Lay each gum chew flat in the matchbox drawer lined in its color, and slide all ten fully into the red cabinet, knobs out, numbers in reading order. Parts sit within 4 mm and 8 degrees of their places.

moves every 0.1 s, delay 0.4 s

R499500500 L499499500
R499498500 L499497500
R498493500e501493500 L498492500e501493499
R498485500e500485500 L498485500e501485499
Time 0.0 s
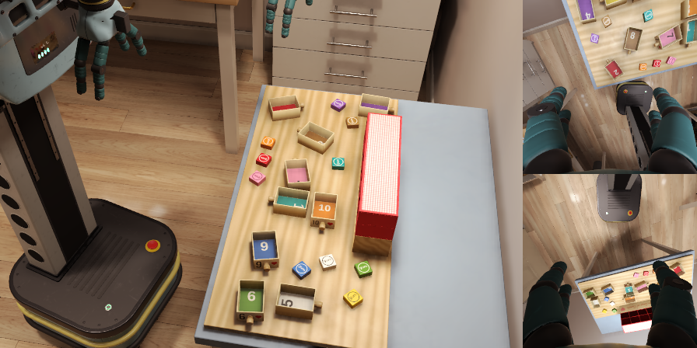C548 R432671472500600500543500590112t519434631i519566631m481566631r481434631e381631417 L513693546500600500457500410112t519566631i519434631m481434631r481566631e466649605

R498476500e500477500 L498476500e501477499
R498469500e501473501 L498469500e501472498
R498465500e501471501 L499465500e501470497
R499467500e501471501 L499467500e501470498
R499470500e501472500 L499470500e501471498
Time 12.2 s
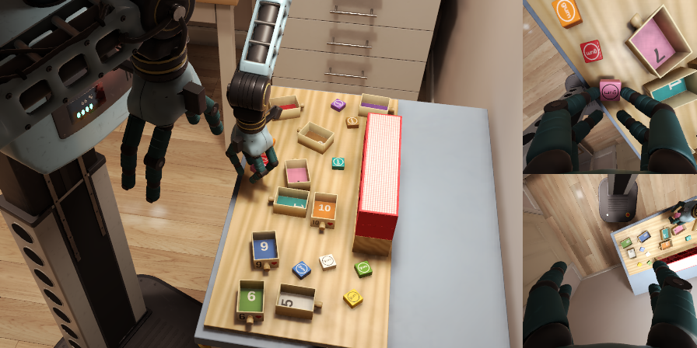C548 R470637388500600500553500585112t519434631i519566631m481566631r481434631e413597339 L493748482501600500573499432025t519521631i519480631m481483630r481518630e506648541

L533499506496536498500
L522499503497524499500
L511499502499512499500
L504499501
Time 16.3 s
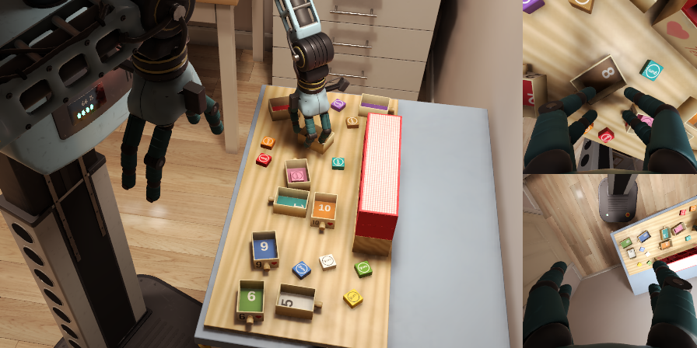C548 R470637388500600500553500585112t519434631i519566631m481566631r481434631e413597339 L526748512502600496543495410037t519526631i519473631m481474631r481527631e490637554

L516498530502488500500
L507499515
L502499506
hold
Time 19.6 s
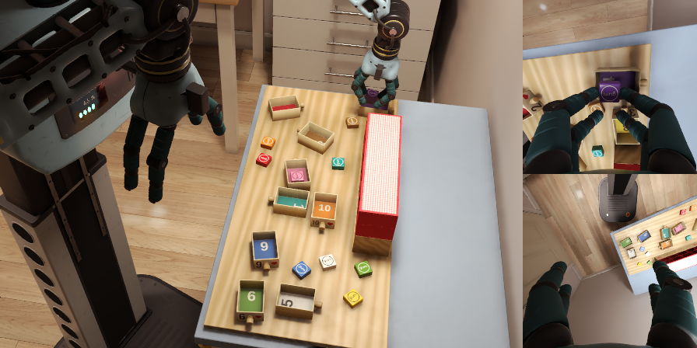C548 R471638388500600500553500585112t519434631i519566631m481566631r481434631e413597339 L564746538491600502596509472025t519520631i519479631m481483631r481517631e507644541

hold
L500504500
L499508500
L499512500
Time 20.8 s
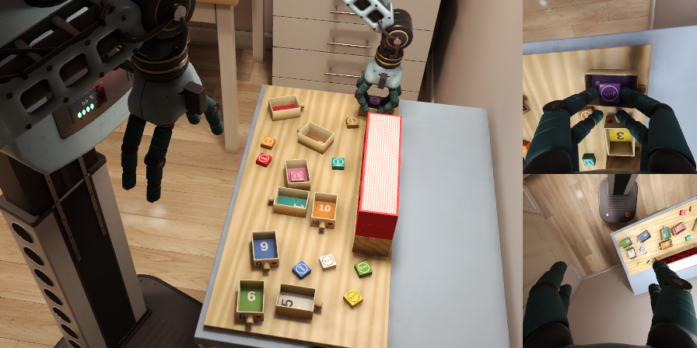C548 R470637388500600500553500585112t519434631i519566631m481566631r481434631e413597339 L565752537491600502596509475025t519520631i519479631m481483631r481517631e511648536

Lt500499500i500499500
Lt500502500i500498500m500498500r500502500
Lt500503500i500497500m500497500r500503500
Lm500497500r500503500
Lt500502500i500500499
Lt500502500i500499500
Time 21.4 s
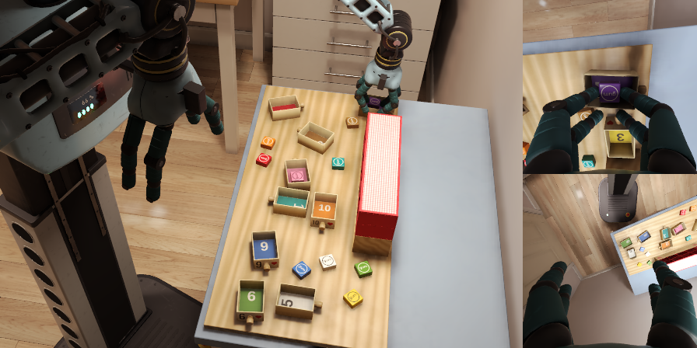C548 R470637388500600500553500585112t519434631i519566631m481566631r481434631e413597339 L565752537491600502596509475026t519520631i519478631m481483631r481517631e511648535

Li500499500
L498497500t500502500
L498492499i500499500
L498488499500501500500
L496486498500504500500t500499500i500500501m500498500r500502500
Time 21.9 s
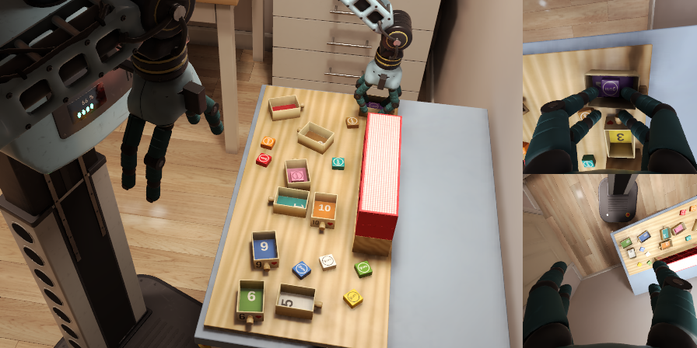C548 R470637388500600500553500585112t519434631i519566631m481566631r481434631e413597339 L565752537491600502596509475030t519523631i519477630m481480631r481520631e511648535

L492488497500512499500t500502500i500497500m500494500r500506500
L484492493499524498500
L478496490499536498500
L473498488498546497500i500499500
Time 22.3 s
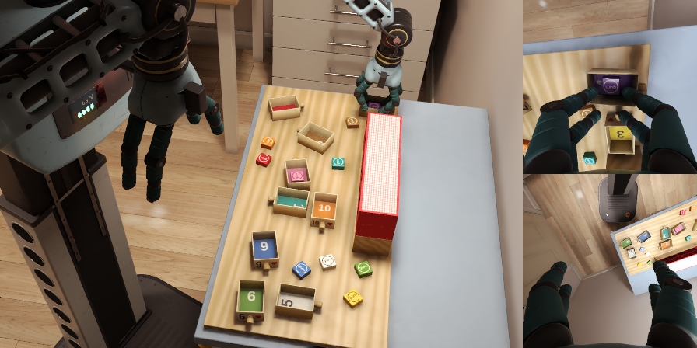C548 R470637388500600500553500585112t519434631i519566631m481566631r481434631e413597339 L565750537492600503596509474032t519524631i519476631m481480631r481520631e510647536

L471498488497551498500
L470498489497554498500
L471499489496553498500
L474499490496550499500
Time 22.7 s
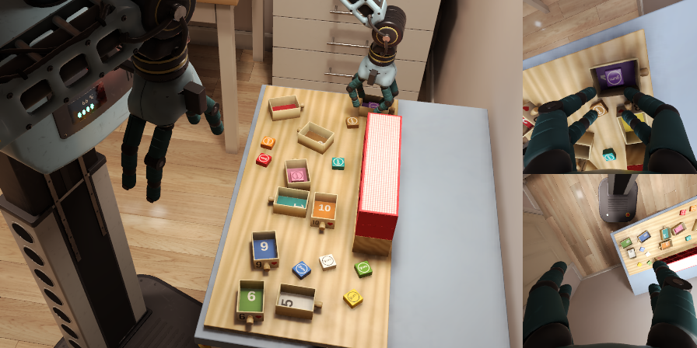C548 R470637388500600500553500585112t519434631i519566631m481566631r481434631e413597339 L561748535494600504586507449036t519526631i519474631m481474631r481526631e506644541

L479499492497542499500
L485499495498530500500
L491499497498518500500
hold
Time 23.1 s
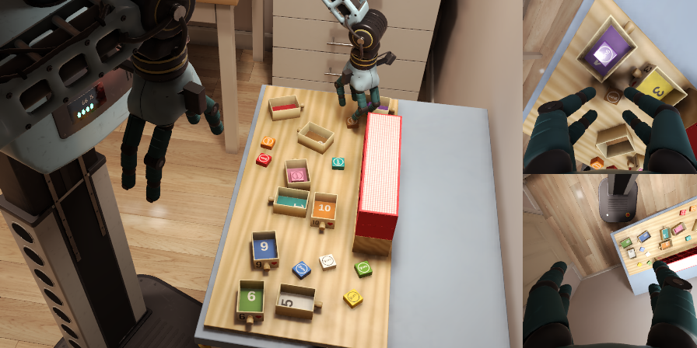C548 R470637388500600500553500585112t519434631i519566631m481566631r481434631e413597339 L552748532499600503542503409037t519526631i519474631m481474631r481526631e500641548

hold
hold
hold
L499506500
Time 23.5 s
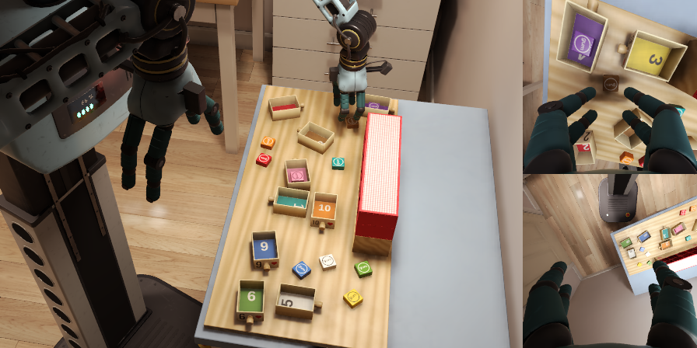C548 R470637388500600500553500585112t519434631i519566631m481566631r481434631e413597339 L548748530500600500510500400037t519526631i519474631m481474631r481526631e496639550

L499513500
L499520500
L499522500
L498519500
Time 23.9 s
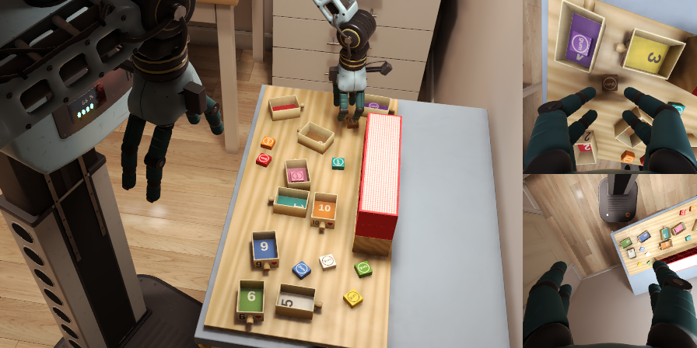C548 R470637388500600500553500585112t519434631i519566631m481566631r481434631e413597339 L548748530500600500509500400037t519526631i519474631m481474631r481526631e496639550

L498514499t500495500i500504500m500504500r500496500
L498508499
Lt500495500i500504500
L499501500t500496500i500504500m500504500r500496500
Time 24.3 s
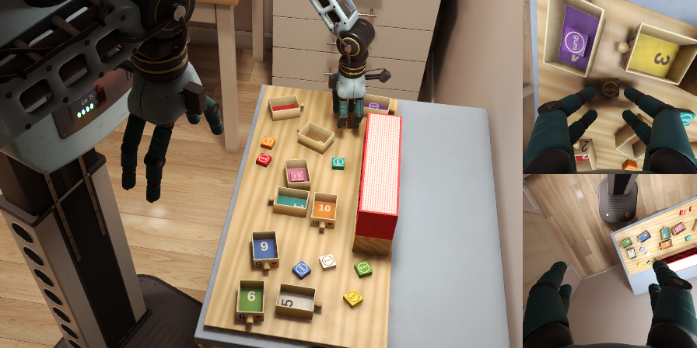C548 R470637388500600500553500585112t519434631i519566631m481566631r481434631e413597339 L548755530500600500509500400037t519526631i519474631m481474631r481526631e500642547

Lt500499500i500501500m500501500r500499500
Lt500498500i500503500m500502500r500497500
L499498500
L499494500t500497500m500502500
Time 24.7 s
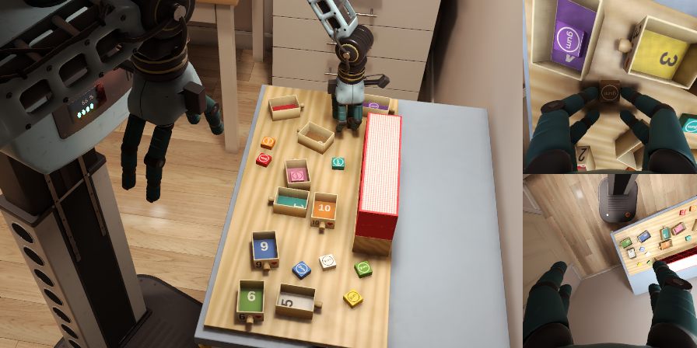C548 R470637388500600500553500585112t519434631i519566631m481566631r481434631e413597339 L547757530500600500509500400026t519521631i519478631m481478631r481522631e501643546

L499488500t500497499i500503499m500502499r500498499
L499479500t500497499i500504499m500502500r500498500
L497472499500499500500m500502500
L494471495500495500500
L488476491499488500500
L479484482498477500500
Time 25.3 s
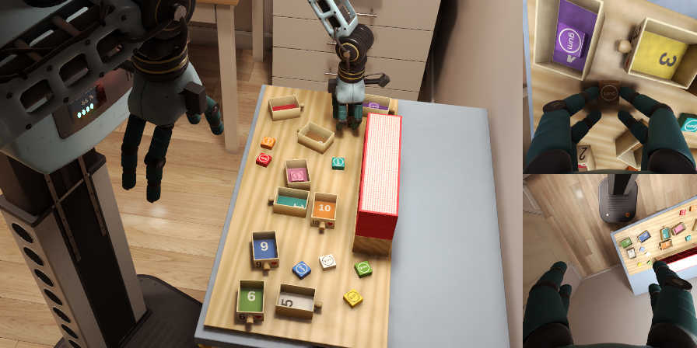C548 R470637388500600500553500585112t519434631i519566631m481566631r481434631e413597339 L548756530500600500509500400025t519520631i519478631m481480630r481519630e501642547

Re500500500 L470492475497467499500e483496510
L463497468496458499500
L460499465495454498500
L461499466495455498500
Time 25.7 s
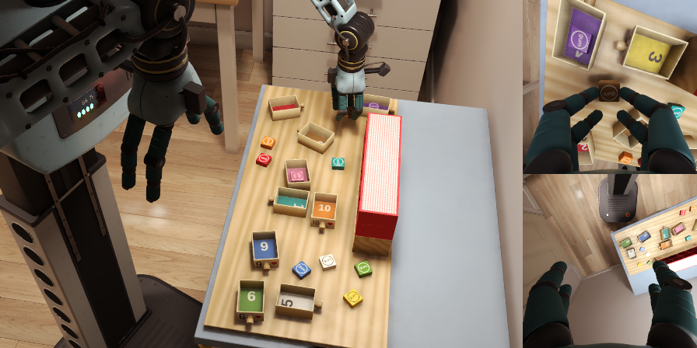C548 R470637388500600500553500585112t519434631i519566631m481566631r481434631e413597339 L546748529500600500513500401025t519519631i519478631m481482630r481518630e496639551

L465499470496460498500
L474499478497470498500
L483500486498480499500
hold
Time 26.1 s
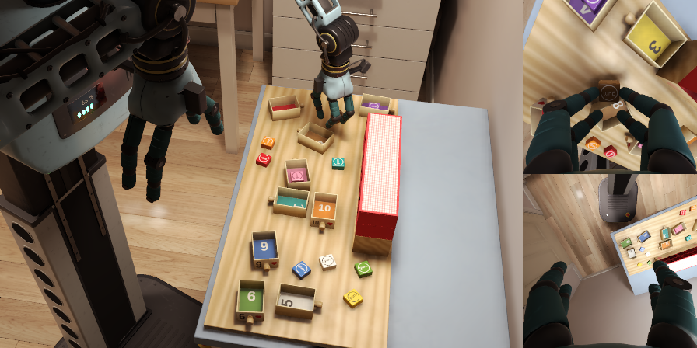C548 R470637388500600500553500585112t519434631i519566631m481566631r481434631e413597339 L535746518504600496557495418025t519519631i519478631m481482630r481518630e489637554

L496500497
hold
hold
hold
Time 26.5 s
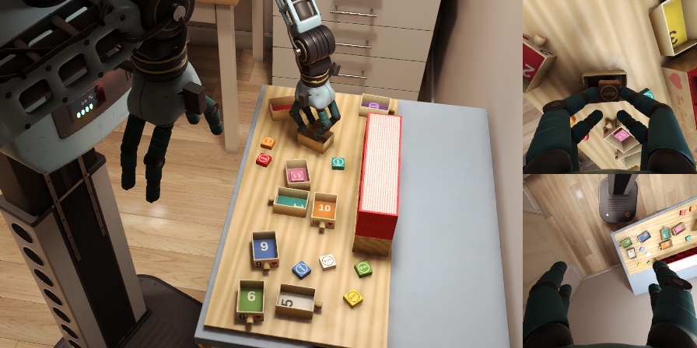C548 R470637388500600500553500585112t519434631i519566631m481566631r481434631e413597339 L527746512507600495580491440025t519519631i519478631m481482630r481518630e488636555

L499503500
L499508500
L499513500
L499514500
L499513499
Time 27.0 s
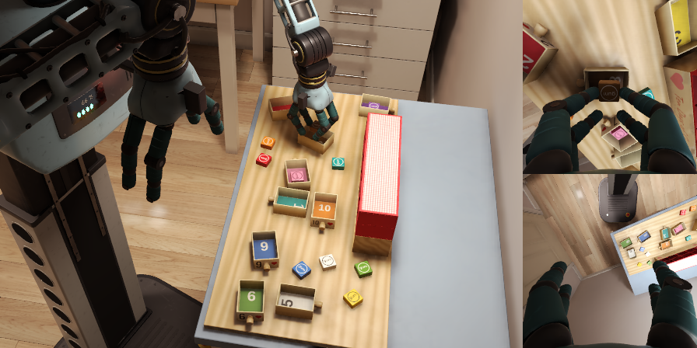C548 R470637388500600500553500585112t519434631i519566631m481566631r481434631e413597339 L527746511507600495582491443025t519519631i519478631m481482630r481518630e488637555

L499509500
L498506500
L498502500
hold
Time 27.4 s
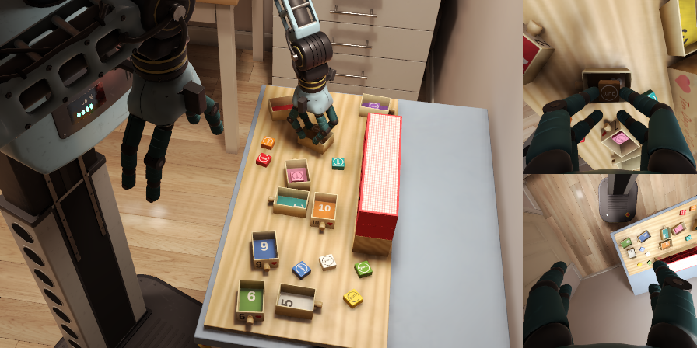C548 R470637388500600500553500585112t519434631i519566631m481566631r481434631e413597339 L527750511507600495582491443025t519519631i519478631m481482630r481518630e492638553

hold
Lt500498500i500503499
Lt500499500i500501500
Lt500501500i500499500m500499500r500501500
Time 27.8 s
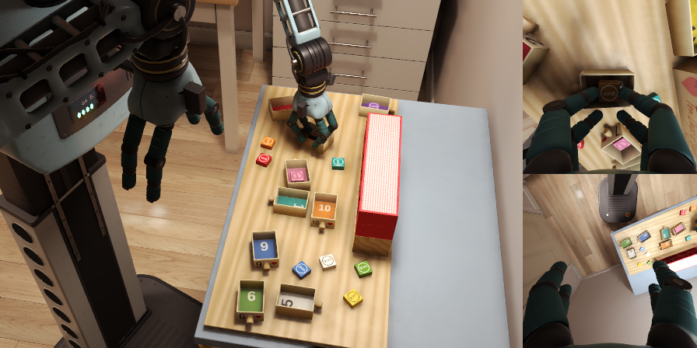C548 R470637388500600500553500585112t519434631i519566631m481566631r481434631e413597339 L527752511507600495582491443025t519519631i519478631m481482630r481518630e493639552

Lt500503500i500497500m500496500r500504500
Li500497500
hold
Lt500502500i500501500m500498500r500502500
hold
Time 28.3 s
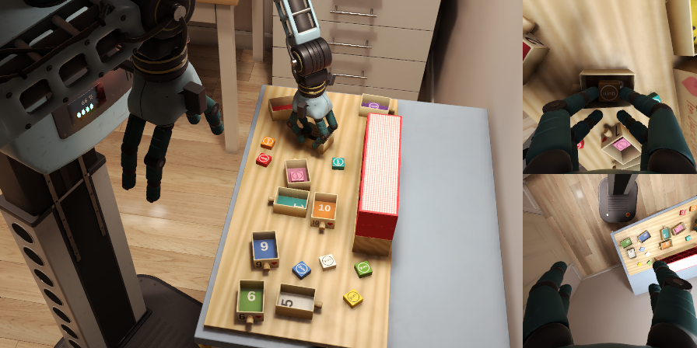C548 R470637388500600500553500585112t519434631i519566631m481566631r481434631e413597339 L527752511507600495582491443026t519520631i519478631m481482630r481518630e493639552

L499499500
L499496500
L499492500501499500500t500501500
L497487498i500499500
L492486496t500503500i500496500m500496500r500504500
L480489490501498501500
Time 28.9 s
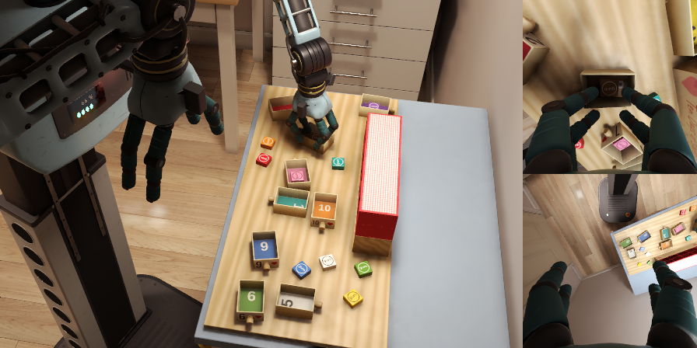C548 R470637388500600500553500585112t519434631i519566631m481566631r481434631e413597339 L527752511507600495582491443030t519523631i519477631m481478631r481522631e493638553

L466494483501496502500
L450498475502495503500
L440499469502494504500
L438499468503494504500
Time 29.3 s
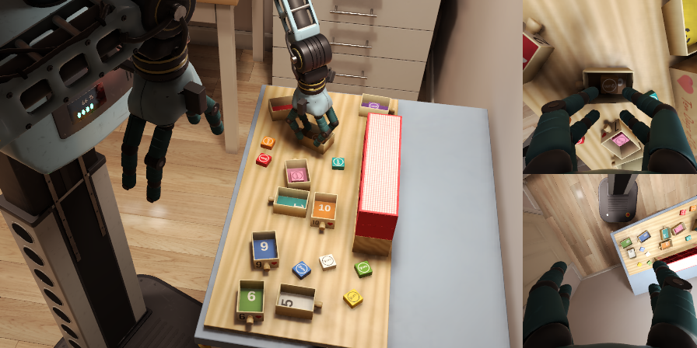C548 R470637388500600500553500585112t519434631i519566631m481566631r481434631e413597339 L526749511507600496582492443032t519524631i519476631m481477631r481523631e491638554

L442499470502494504500
L456499478502495503500
L471499486501497503500
L485499493
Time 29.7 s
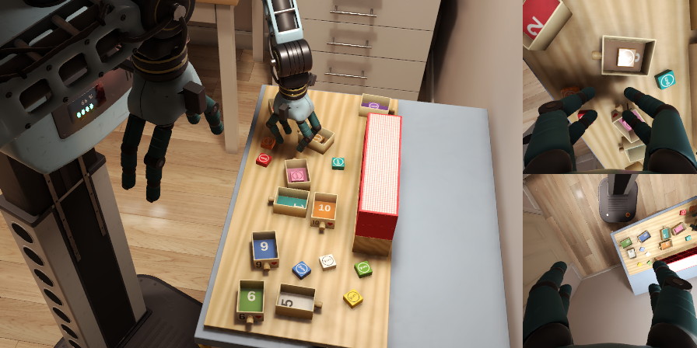C548 R470637388500600500553500585112t519434631i519566631m481566631r481434631e413597339 L513748504505600498585495447037t519526631i519473631m481474631r481526631e491637554

L493500497
hold
hold
hold
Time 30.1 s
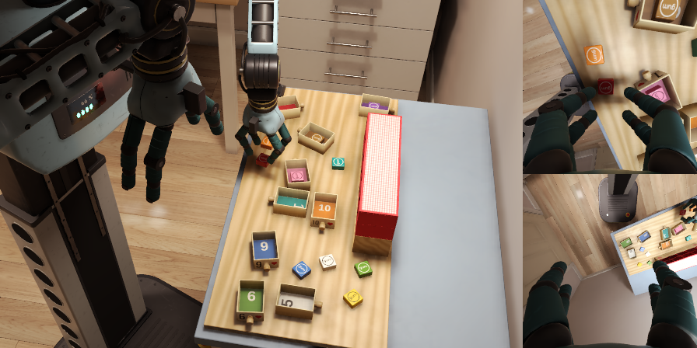C548 R470637388500600500553500585112t519434631i519566631m481566631r481434631e413597339 L498748496501600501588499452037t519526631i519473631m481474631r481526631e495640551

L499506500
L499513500
L499520500
L499522500
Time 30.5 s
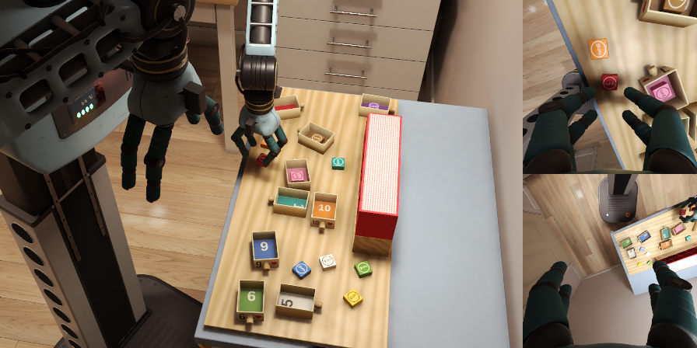C548 R470637388500600500553500585112t519434631i519566631m481566631r481434631e413597339 L496748495500600501588500453037t519526631i519473631m481474631r481526631e496641551

L499520500
L498515500t500495500i500505500m500504501r500496501
L499509500
Lt500495500i500505500m500504500r500496500
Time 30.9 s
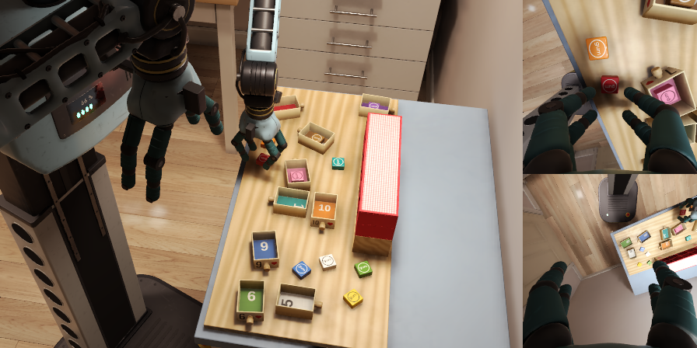C548 R470637388500600500553500585112t519434631i519566631m481566631r481434631e413597339 L496752495500600501588500453037t519526631i519473631m481474631r481526631e498642549

Lt500498500i500502500
Lt500497499i500504499m500504499r500496499
Lm500504499r500496499
L499498500
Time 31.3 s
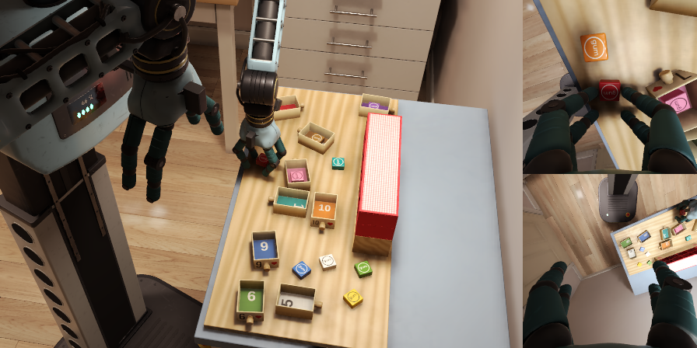C548 R470637388500600500553500585112t519434631i519566631m481566631r481434631e413597339 L496757495500600501588500453029t519522631i519477631m481477631r481523631e501645546

L499494500
L499487500
L498478500
L499471502500499500500
L502472509500495500500
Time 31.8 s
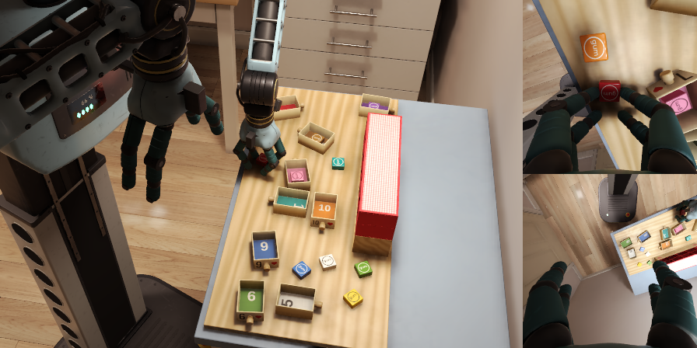C548 R470637388500600500553500585112t519434631i519566631m481566631r481434631e413597339 L496757495500600501588500453025t519520631i519479631m481481630r481519630e501645546

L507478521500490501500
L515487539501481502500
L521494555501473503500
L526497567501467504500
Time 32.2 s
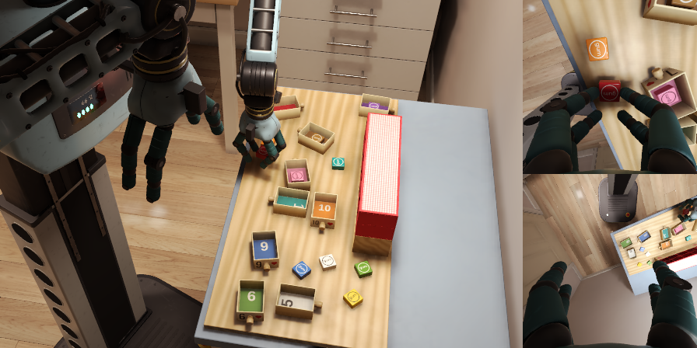C548 R470637388500600500553500585112t519434631i519566631m481566631r481434631e413597339 L496750496500600501588500453025t519520631i519479631m481481630r481519630e498642549

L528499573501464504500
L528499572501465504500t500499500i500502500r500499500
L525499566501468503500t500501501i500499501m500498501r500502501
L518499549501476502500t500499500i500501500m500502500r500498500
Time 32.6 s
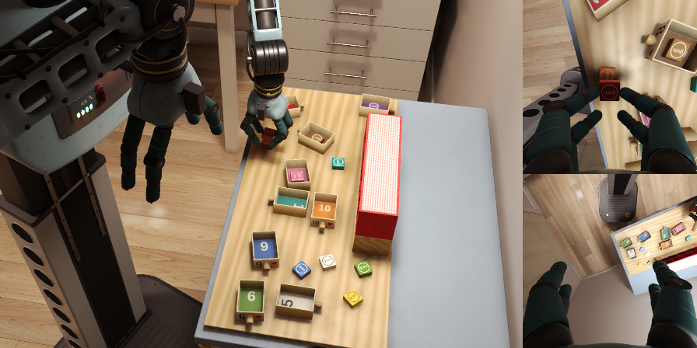C548 R470637388500600500553500585112t519434631i519566631m481566631r481434631e413597339 L501746508497600501596503473024t519520631i519479631m481481630r481519630e488635555

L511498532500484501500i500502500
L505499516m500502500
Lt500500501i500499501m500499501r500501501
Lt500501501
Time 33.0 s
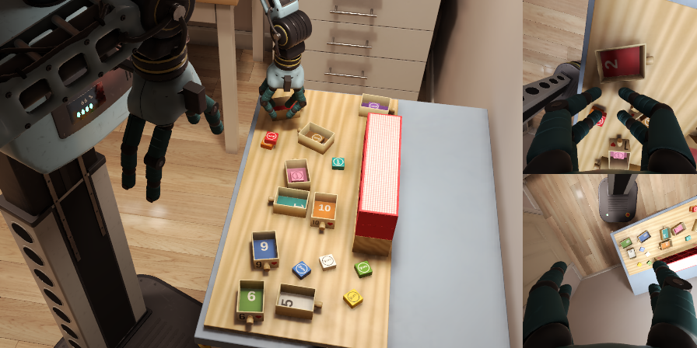C548 R470637388500600500553500585112t519434631i519566631m481566631r481434631e413597339 L510746531492600499599508511022t519519631i519481631m481481630r481519631e479629558

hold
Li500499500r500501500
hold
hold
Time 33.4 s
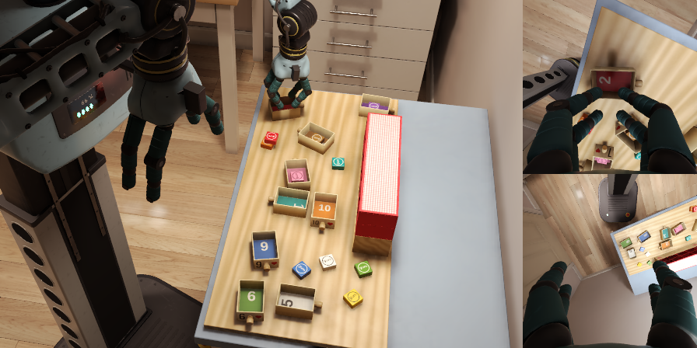C548 R470637388500600500553500585112t519434631i519566631m481566631r481434631e413597339 L512746537491600498597509521021t519519631i519482631m481482631r481518631e478628559

L497499495500502499500t500508500i500493500m500492500r500508500
L494498487500506499500
L487497469500515497500
L480496450500524496500r500503500
L474496437500531494500
L473495435499532494500
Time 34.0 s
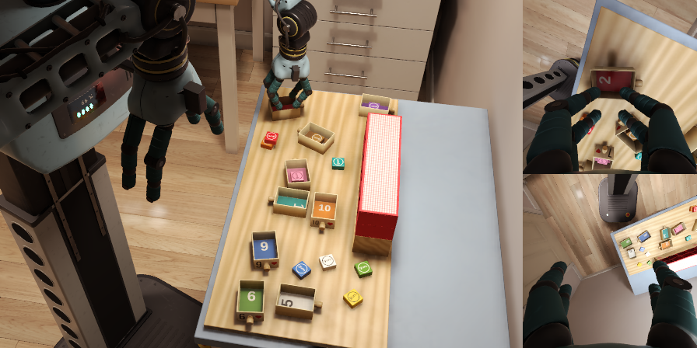C548 R470637388500600500553500585112t519434631i519566631m481566631r481434631e413597339 L512746536492600499598508520029t519523631i519478631m481478631r481522631e478628559

L478496447499526495500
L485497465499518497500
L491498482
L496499493499504499500
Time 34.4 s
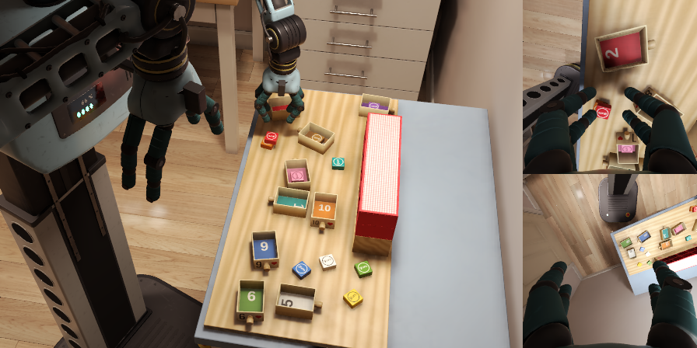C548 R470637388500600500553500585112t519434631i519566631m481566631r481434631e413597339 L505745518497600501599503489037t519527631i519474631m481473631r481527631e482629557

L498499498
hold
hold
L499506500
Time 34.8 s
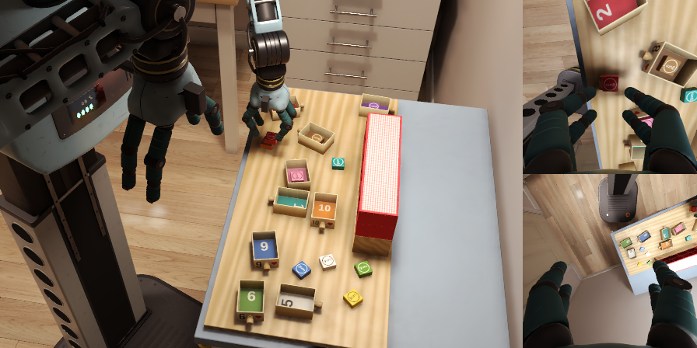C548 R470637388500600500553500585112t519434631i519566631m481566631r481434631e413597339 L502744510500600500597500474037t519527631i519474631m481473631r481527631e485631556

L499513500500499500500
L499520500
L500523500
L499520500
L499516499t500494500i500506500m500506500r500495500
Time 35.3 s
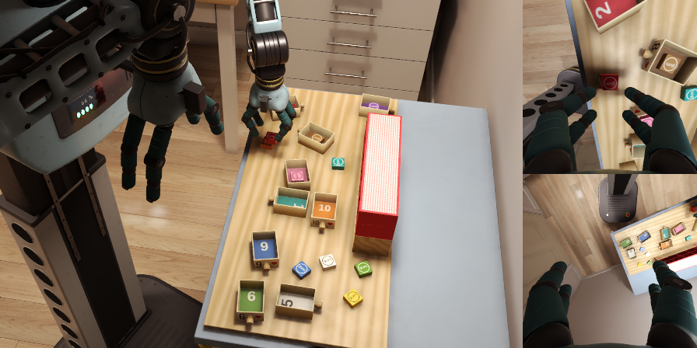C548 R470637388500600500553500585112t519434631i519566631m481566631r481434631e413597339 L502745509500600500596500473037t519527631i519474631m481473631r481527631e485632556

L498509499
Lt500494500m500506500r500495500
Lt500498499i500502499m500502499
Lt500497499i500504499m500504499r500496499
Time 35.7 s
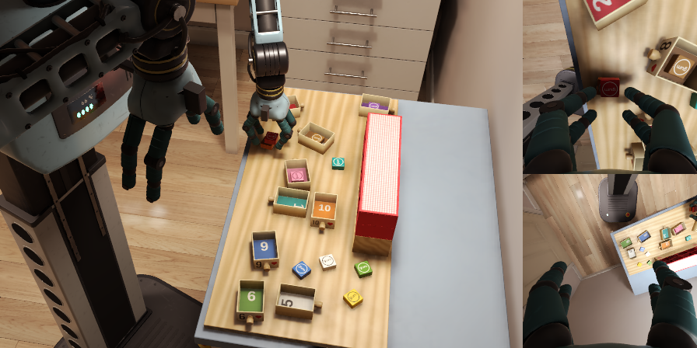C548 R470637388500600500553500585112t519434631i519566631m481566631r481434631e413597339 L502752509500600500597500474037t519527631i519474631m481473631r481527631e490636554

Lt500497499i500505499m500504499r500496499
L499499500
L499495500i500504499
L499490500
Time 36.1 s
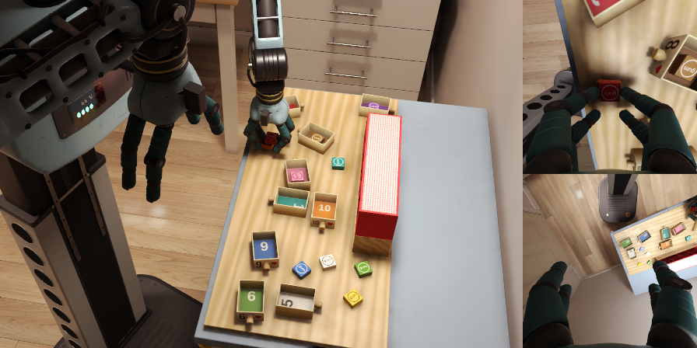C548 R470637388500600500553500585112t519434631i519566631m481566631r481434631e413597339 L502754509500600500597500474026t519521631i519479631m481479631r481522631e492637553

L499482500
L500477503500499500500e481489509
L503479511500495501500
L508486522500489502500
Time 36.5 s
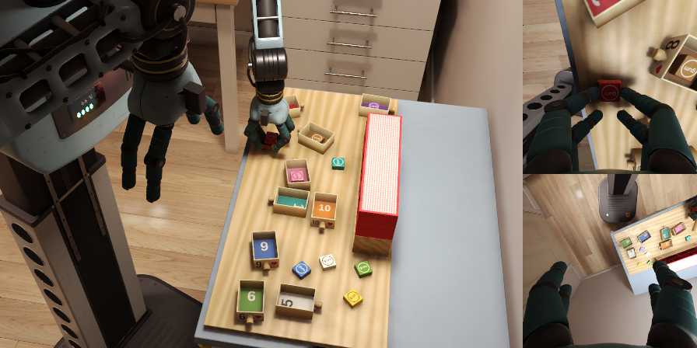C548 R470637388500600500553500585112t519434631i519566631m481566631r481434631e413597339 L502754509500600500597500474025t519521631i519480631m481482630r481518630e492637553

L514493539501480503500
L520497553501474505500
L522499560501471505500
L522499557500472505500e487494504
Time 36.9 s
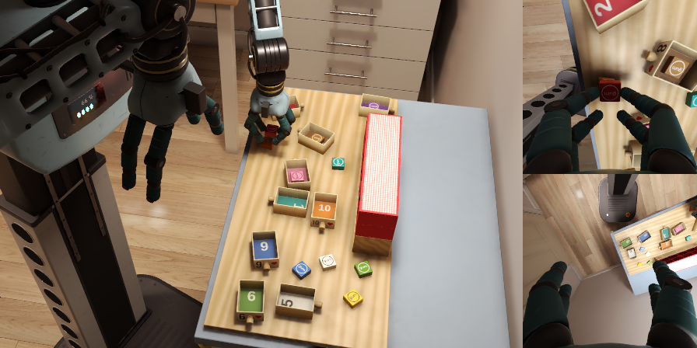C548 R470637388500600500553500585112t519434631i519566631m481566631r481434631e413597339 L502748510500600500597500475025t519521631i519480631m481483630r481518630e486633556

L516499543500479503500
L510498527500486502500
L504499514
L501499505
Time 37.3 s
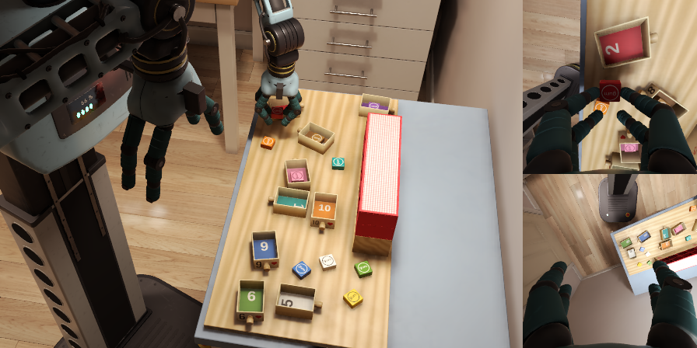C548 R470637388500600500553500585112t519434631i519566631m481566631r481434631e413597339 L507746525495600500600505500025t519521631i519480631m481483630r481518630e480629558

hold
hold
hold
L499504500
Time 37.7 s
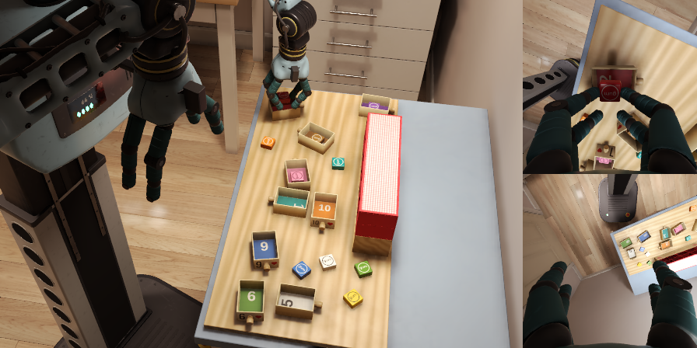C548 R470637388500600500553500585112t519434631i519566631m481566631r481434631e413597339 L512746536492600498598509520025t519521631i519480631m481483630r481518630e478628559

L499508500500499500500
L499513500
L499514500
L498513500
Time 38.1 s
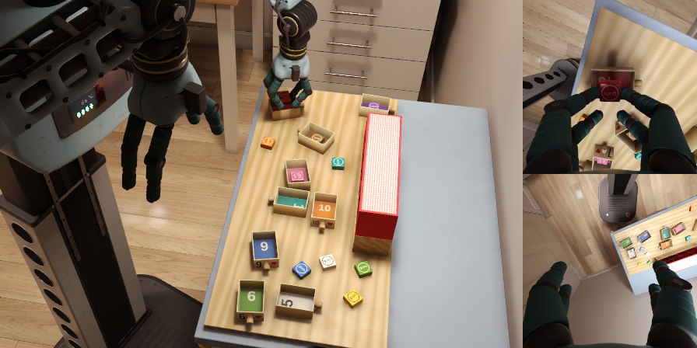C548 R470637388500600500553500585112t519434631i519566631m481566631r481434631e413597339 L512746537492600499598509520025t519521631i519480631m481483630r481518630e478628559

L498510500
hold
hold
hold
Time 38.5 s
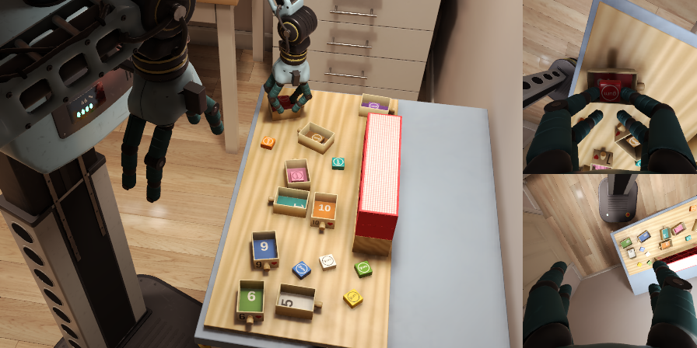C548 R470637388500600500553500585112t519434631i519566631m481566631r481434631e413597339 L512750537491600498597509521025t519521631i519480631m481483630r481518630e481630558

hold
Lt500499500i500502500
Lt500501500i500501500
Lt500502500i500498500m500498500r500502500
Lt500503500i500497500m500497500r500503500
